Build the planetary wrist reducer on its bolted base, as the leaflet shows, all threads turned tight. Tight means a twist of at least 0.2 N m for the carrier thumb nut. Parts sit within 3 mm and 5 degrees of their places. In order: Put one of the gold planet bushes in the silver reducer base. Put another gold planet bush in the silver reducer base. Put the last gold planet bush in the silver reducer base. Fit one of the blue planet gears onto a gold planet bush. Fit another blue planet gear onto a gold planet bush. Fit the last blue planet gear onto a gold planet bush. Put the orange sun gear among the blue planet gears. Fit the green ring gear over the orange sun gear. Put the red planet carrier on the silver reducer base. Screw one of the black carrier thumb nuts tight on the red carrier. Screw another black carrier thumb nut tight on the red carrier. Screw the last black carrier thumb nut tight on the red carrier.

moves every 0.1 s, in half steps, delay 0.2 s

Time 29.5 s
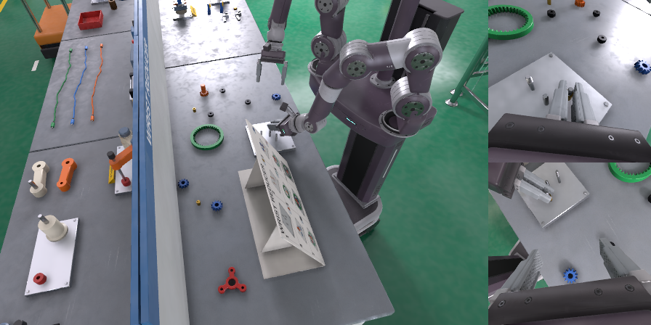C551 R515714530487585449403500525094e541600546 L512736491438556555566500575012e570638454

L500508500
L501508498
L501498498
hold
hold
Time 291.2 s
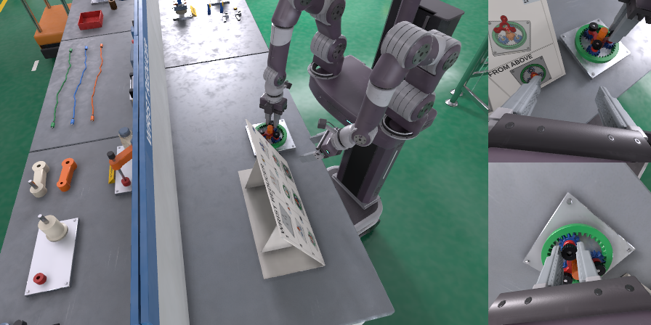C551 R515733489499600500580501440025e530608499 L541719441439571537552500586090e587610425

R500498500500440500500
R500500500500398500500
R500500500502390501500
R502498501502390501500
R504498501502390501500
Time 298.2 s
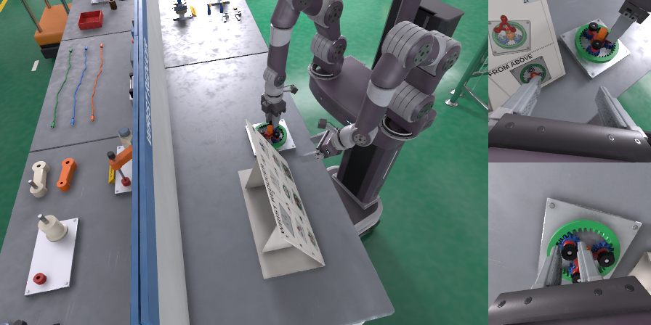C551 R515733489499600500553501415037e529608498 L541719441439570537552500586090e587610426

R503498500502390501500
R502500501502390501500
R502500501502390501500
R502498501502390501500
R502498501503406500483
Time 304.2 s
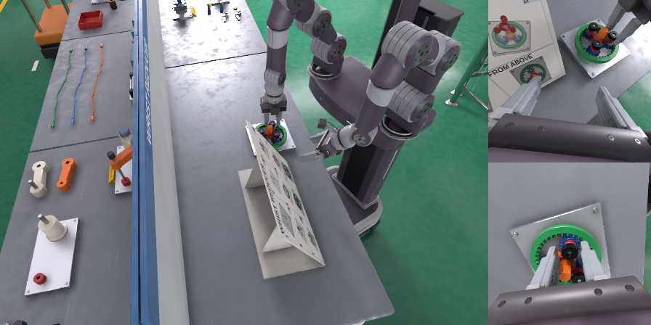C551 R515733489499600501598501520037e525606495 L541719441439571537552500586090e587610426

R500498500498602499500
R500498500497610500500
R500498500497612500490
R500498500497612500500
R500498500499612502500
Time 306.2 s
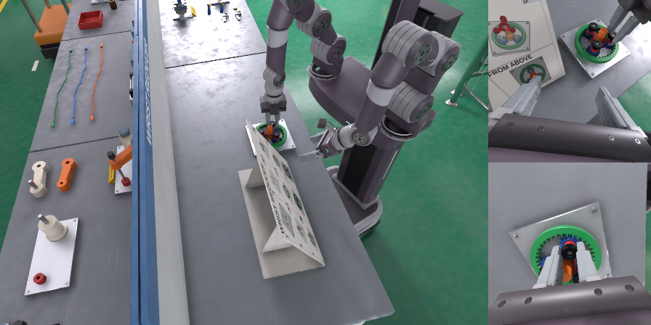C551 R515733489500600500600500496025e525607496 L541719441439571537552500586090e588610426

R500496500500610500500
R500496500500596500512
R500496500502520501500
R500496500502438501500
R503498500502398501500
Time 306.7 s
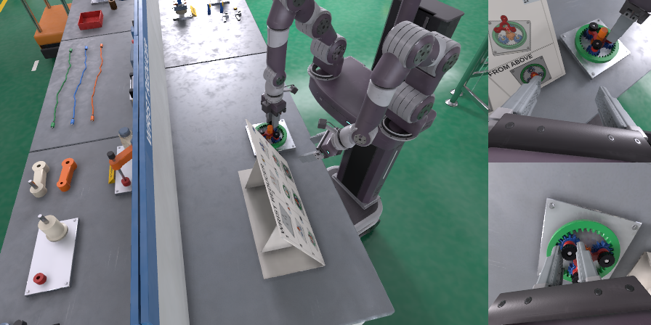C551 R515733489500600500552500415036e525607496 L541719441439570537552500586090e588610426

R503500500503390500500
R502500501503390500500
R502500501501392498500
R502498501500392500500
R502496501500406500483
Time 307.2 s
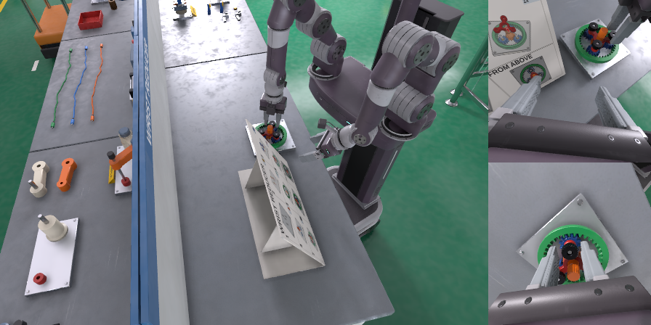C551 R515733489499600501598501479037e525607496 L541719441439571537552500586090e588610426

R502496501500480497500
R500498500498562499500
R500498500498602499500
R500498500498610499500
R500498500497612500500
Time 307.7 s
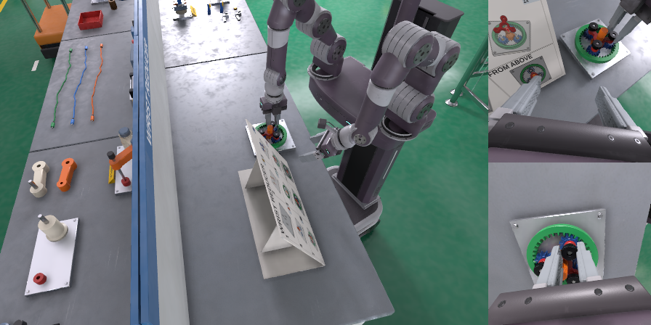C551 R515733489499600501599501517026e525607496 L541719441439571537552500586090e588610426

R500498500499612502490
R500498500500610500500
R500498500500596500511
R500498500500522500500
R502498501502440501500
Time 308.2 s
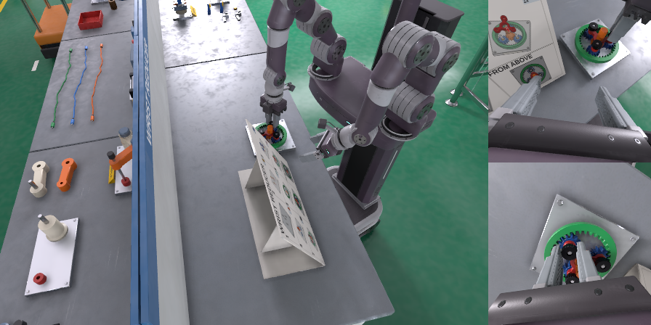C551 R515733489500600500567500425026e525607496 L541719441439570537552500586090e588610426

R503500500502398501500
R503500500500390500500
R502498501500390500500
R502498501501394498500
R502498501501398498500
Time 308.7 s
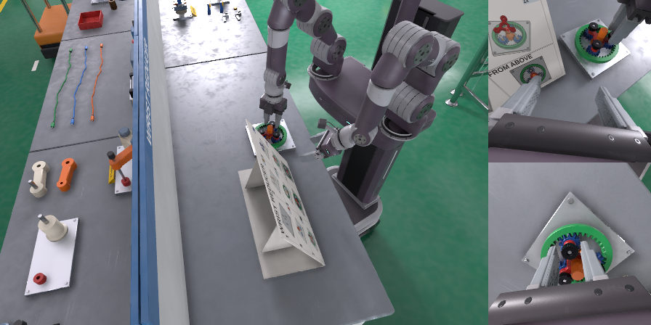C551 R515733489499600501592501460037e525607496 L541719441439571537552500586090e588610426

R502498501501412498500
R500498500500446500500
Re520504516
Re520504516
Re520504516
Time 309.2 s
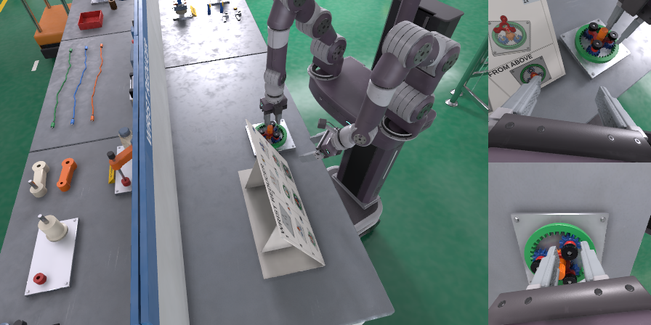C551 R515733489499600501592501539037e525607495 L541719441439571537552500586090e588610426

hold
hold
R502498501499524502483
R502498501499548502500
R500500500499558502500
R500500500499568502500
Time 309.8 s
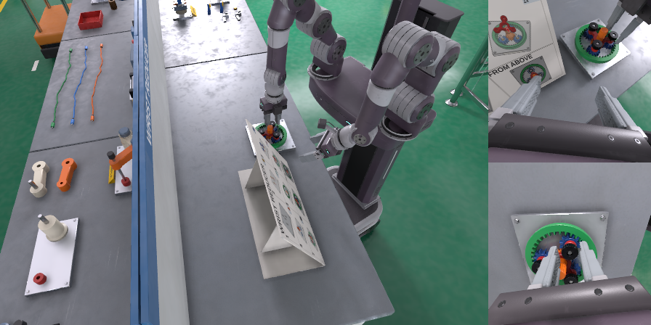C551 R515733489499600500596501529025e525607496 L541719441439571537552500586090e588610426

R500500500499586502500
R500500500499598502492
R500500500497604503500
R500500500496604502500
R500500500496604502500
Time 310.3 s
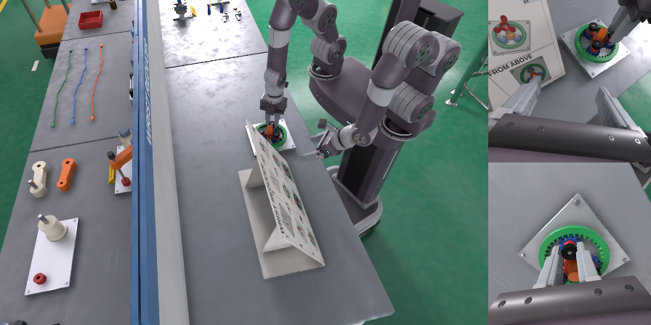C551 R515733489499600501590502456025e527607496 L541719441439570537552500586090e588610426

R500500500497564500512
R500500500500482500500
R500500500502418501500
R502498501503392500500e500500503
R500498500503388500500
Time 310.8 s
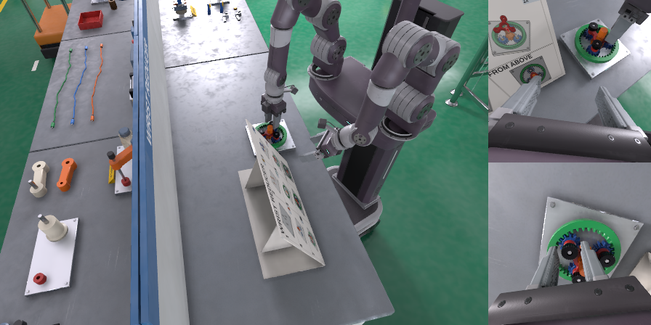C551 R515733489498600501566502425037e529608497 L541719441439571537552500586090e588610426

R500498500503390500500
R502498501503390500500
R502498501503390500500
R502498501502432501483
R500498500499518502500
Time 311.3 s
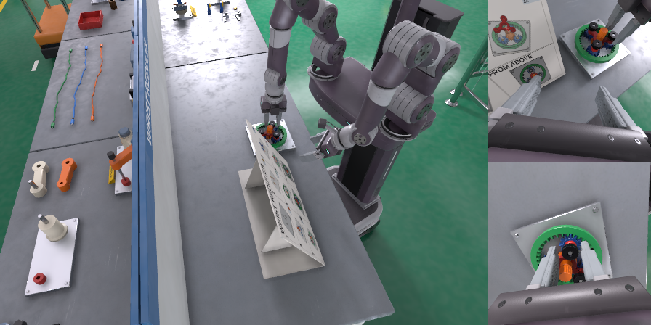C551 R515733489498600501598502518037e527607497 L541719441439571537552500586090e588611426

R500498500497584500500
R502498501497608500500
R502498501497610500500
R503500500497608500500
R503500500497608500500
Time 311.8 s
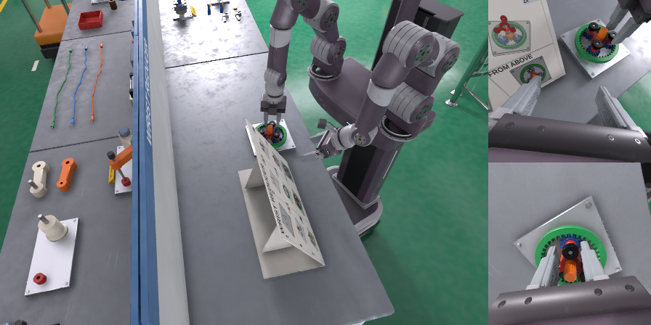C551 R515733489498600501597502477037e528607497 L541719441439571537552500586090e588611426

R498500499496608502500
R498500499497570500512
R498500499500484500500
R500500500501418498500
R502498501503392500500
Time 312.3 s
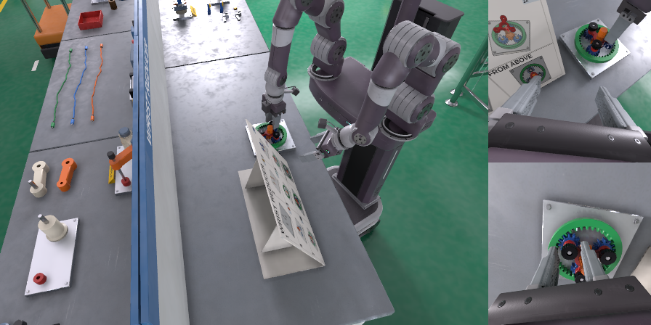C551 R515733489498600501553502415037e531608499 L541719441439571537552500586090e588611426

R502498501502390501500
R502498501502392501500
R502498501503392500500
R500498500503390500500
R500498500503432500483
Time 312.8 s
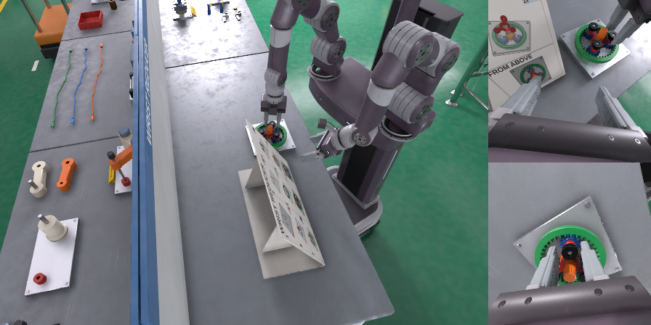C551 R515733489498600501600502497037e528607497 L541719441439571537552500586090e588611426

R500498500500516500500
R500498500497582500500
R500498500496608502500
R500498500496612502500
R500498500497612500490
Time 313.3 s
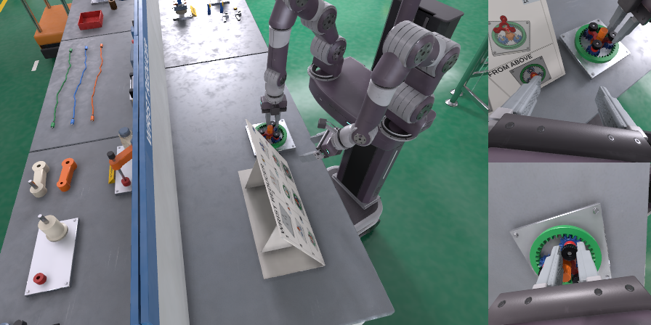C551 R515733489498600501600502499026e527607496 L541719441439571537552500586090e588611426

R500498500497610500500
R498498499496610502500
R498498499496568502511
R498498499499484502500
R500498500502418501500
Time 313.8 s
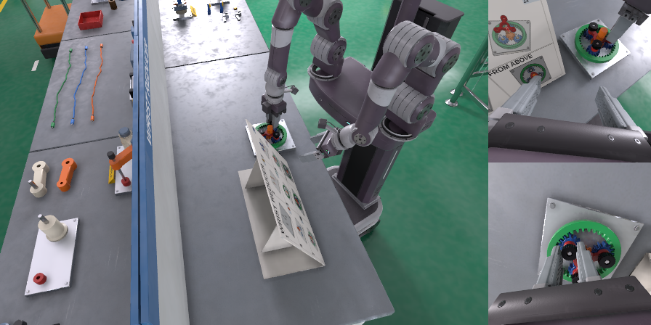C551 R515733489498600502554502416025e530608498 L541719441439570537552500586090e588611426

R502498501503392500500
R503498503503390500500
R502500501503392500500
R500500500503392500500
R500498500503392500500
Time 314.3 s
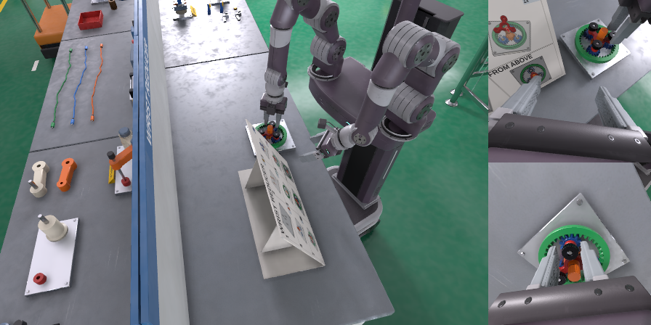C551 R515733489498600501597503477036e528607497 L541719441439571537552500586090e588611426

R500498500503432500483
R502498501500516500500
R500496500497582500500
R500496500496608502500
R498496499496612502500
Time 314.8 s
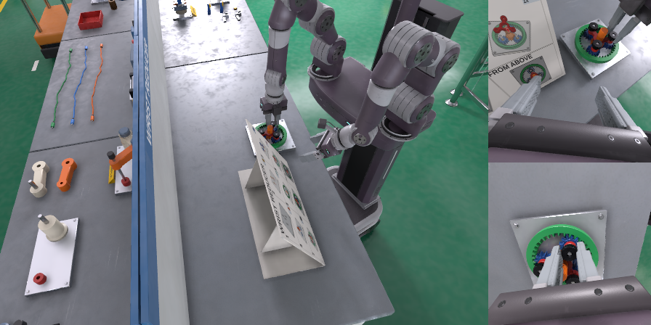C551 R515733490498600501598501519026e526607496 L541719441439571537552500586090e588611426

R498496499496612502490
R498496499496610502500
R498496499496612502500
R498496499497570503512
R498496499499484502500
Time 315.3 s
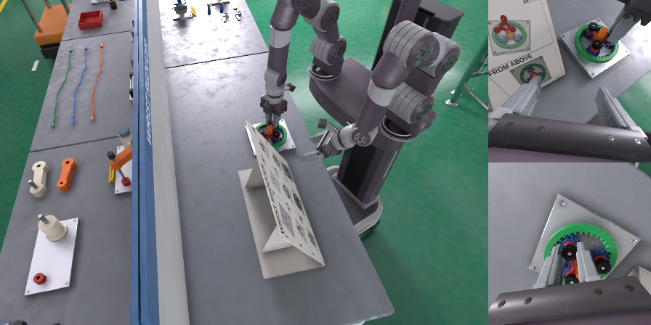C551 R515733490498600501567502426025e528608497 L541719441439570537552500586090e588611426

R502498501501432498500
R502500501503436500500
R502500501502454501500
R502498501500462500500
R502498501500464500500
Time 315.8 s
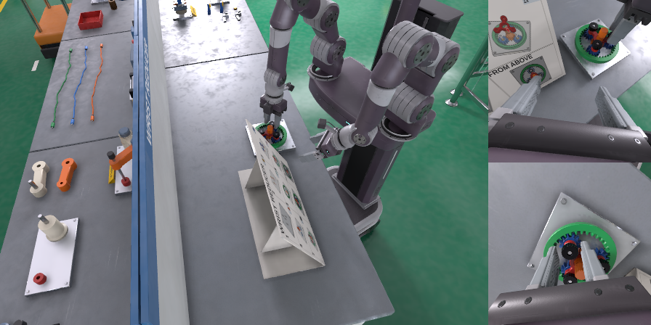C551 R515733489498600501580502441037e528607497 L541719441439571537552500586090e588611426

R502498501500464500500
R502498501502452501500
R502498501503424500500
R500498500503404500500
R500498500503402500500
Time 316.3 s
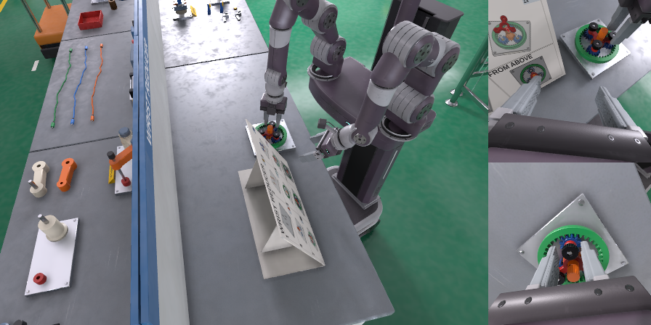C551 R515733489498600501598503478037e528607497 L541719441439571537552500586090e588611426

R500498500503424500500
R502498501500462500500
R502498501500490500500e518504512
Re518504512
Re520504511
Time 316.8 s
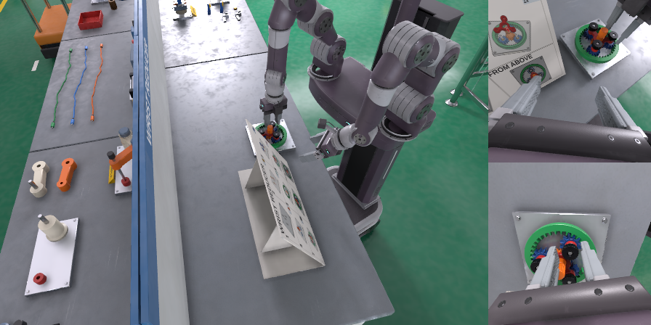C551 R515733489498600500592502540037e526607496 L541719441439571537552500586090e588611426

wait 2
R500498500500542500483
R500498500499586502500
R502500501497604500500
R498500499496604502500
R498498499496604502500
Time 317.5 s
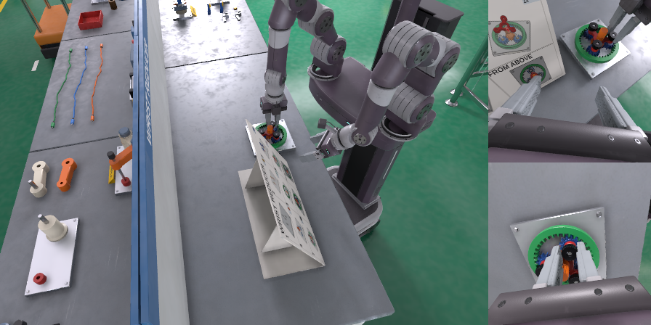C551 R515733490498600501599502510026e527607496 L541719441439571537552500586090e588611426

R498498499496604502500
R498498499496606502490
R500500500500496500511
hold
hold
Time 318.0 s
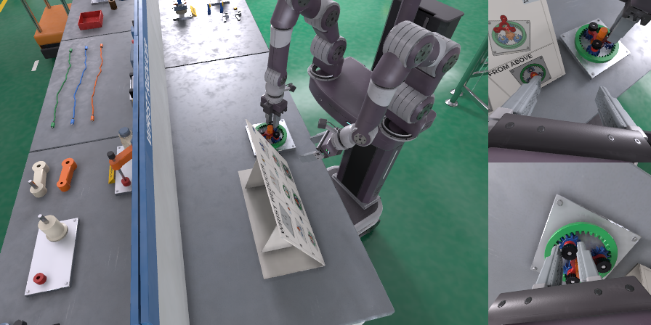C551 R515733489498600501565502424026e529608497 L541719441439571537552500586090e588611426

hold
R502496501
R502498501500500500483
hold
R502498501500502500500
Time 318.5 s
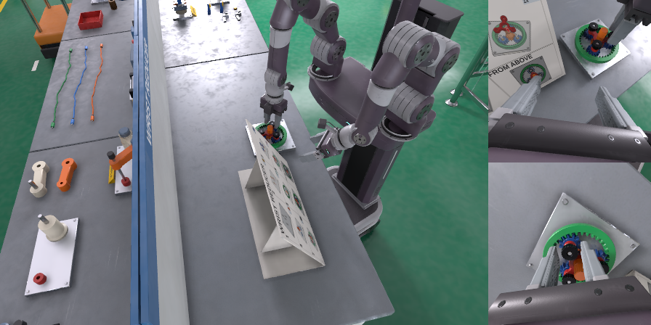C551 R515733489498600501580502440037e528607497 L541719441439571537552500586090e588611426

hold
R502498501500504500500
R502498501500512500500
R502498501499524502490
R502498501499532502500
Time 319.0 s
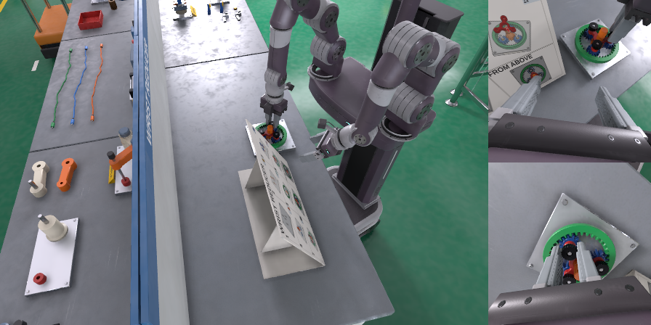C551 R515733489498600501579502439026e528607497 L541719441439571537552500586090e588611426

R500498500499534502500
R500498500500536500500
R499498502500536500500
R499498502499524502500
R500498503499510502500
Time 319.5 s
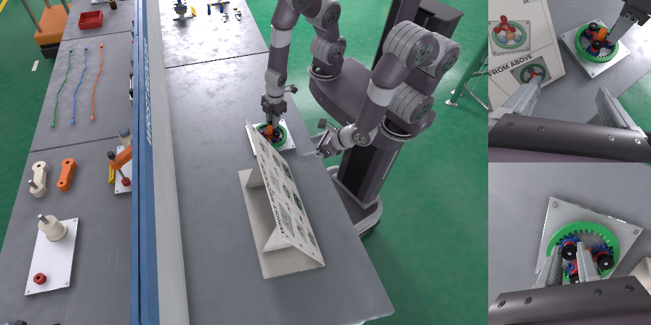C551 R515733489498600501561502421026e529608497 L541719441439571537552500586090e588611426

R500498503500504500500
hold
hold
R499498502500500500512
hold
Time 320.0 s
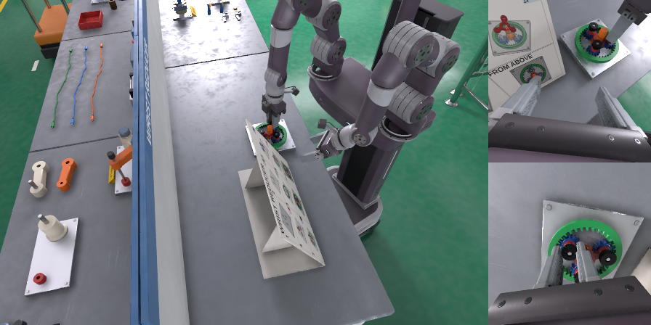C551 R515733489498600501552502415025e529608498 L541719441439571537552500586090e588611426

hold
R502498501
hold
hold
hold
R502498501500474500500
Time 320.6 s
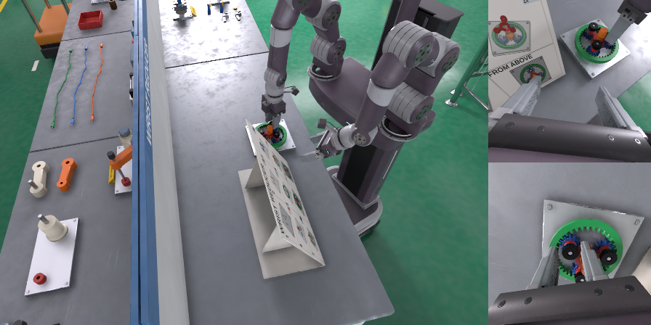C551 R515733490498600501552502415037e529608498 L541719441439571537552500586090e588611426

R502498501503438500500
R502500501503416500500
R501498498503412500500e500498500
R500498500500438500500
R502498501500472500500
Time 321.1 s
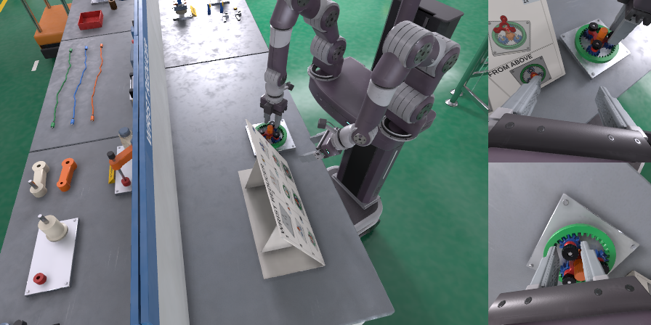C551 R515733490498600501585502447037e528607497 L541719441439571537552500586090e588611426

hold
hold
R500498500500502500483
hold
R500500500500504500500
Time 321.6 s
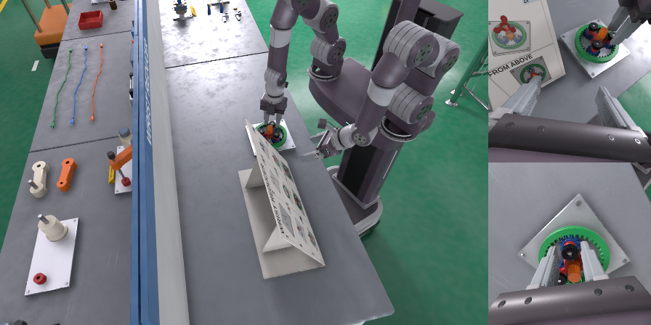C551 R515733490498600501594502465036e528607497 L541719441439571537552500586090e588611426

R500500500499506502500
R500500500499512502500
R502500501500520500490
R502498501500524500500
R502498501500524500500
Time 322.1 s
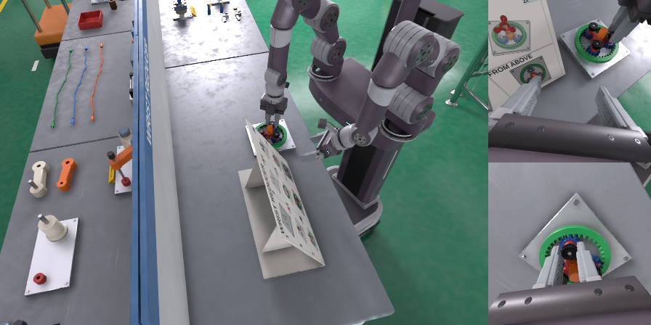C551 R515733490498600501591502460026e528607497 L541719441439571537552500586090e588611426

hold
R500498500499508502500
hold
hold
R500498500500502500510
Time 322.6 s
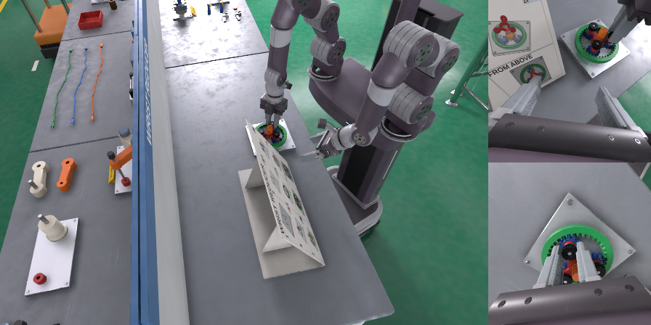C551 R515733490498600501586502449025e529608497 L541719441439571537552500586090e588611426

R500498500500502500506
hold
hold
R502498501
hold
R502498501
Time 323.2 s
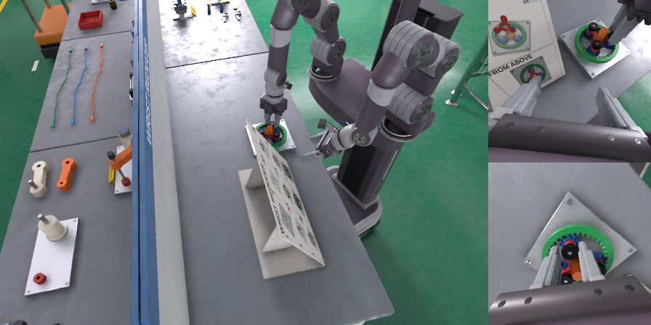C551 R515733489498600501585502448031e529608497 L541719441439571537552500586090e588611426

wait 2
R498480509
R489464520
R475456544
R460456568
R451464586501500498500
R445474594
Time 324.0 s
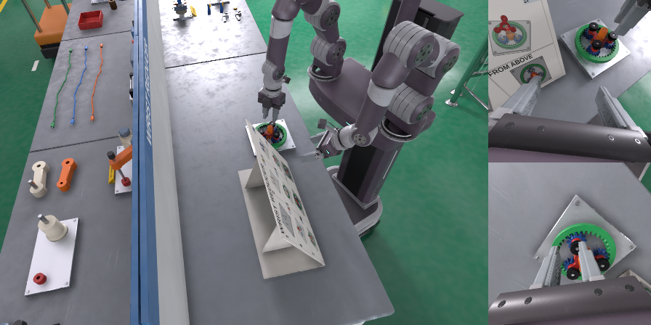C551 R512727494498600501585502448031e531603504 L541719441439570537552500586090e588611426

R445486594501500498500
R446494590
R457502573
R471508551
R487506528
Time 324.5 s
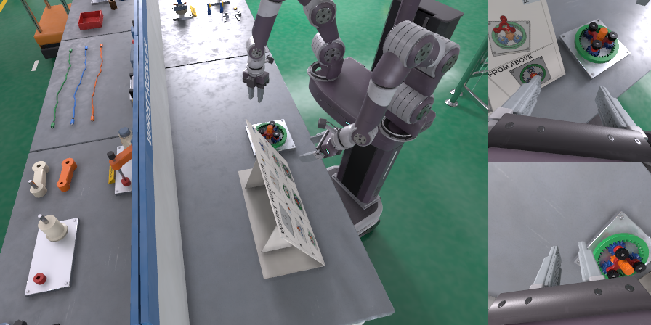C551 R498721517500600499585499448031e528601520 L541719441439570537552500586090e588611426

R497502510
hold
hold
hold
hold
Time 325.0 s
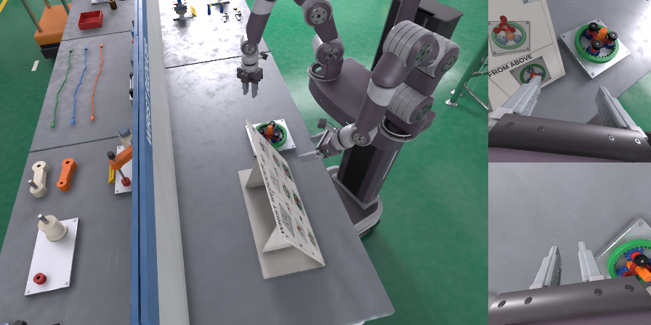C551 R494723524500600500585500448031e525603524 L541719441439571537552500586090e588611426

hold
hold
hold
hold
hold
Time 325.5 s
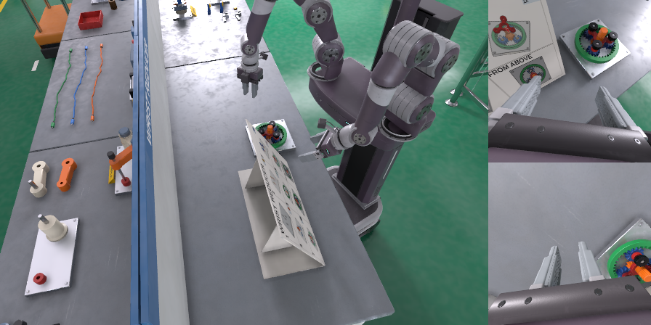C551 R494723524500600500585500448031e525603524 L541719441439571537552500586090e588611426

hold
hold
hold
hold
hold
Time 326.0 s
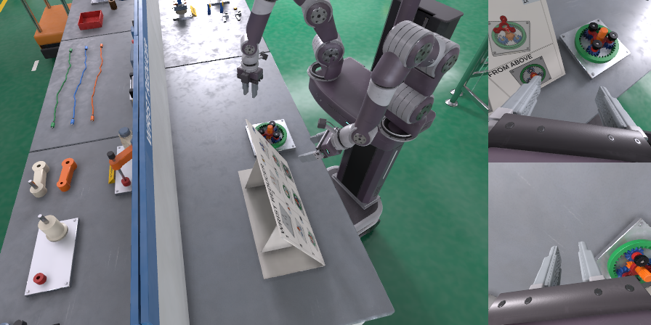C551 R494723524500600500585500448031e525603524 L541719441439571537552500586090e588611426

done
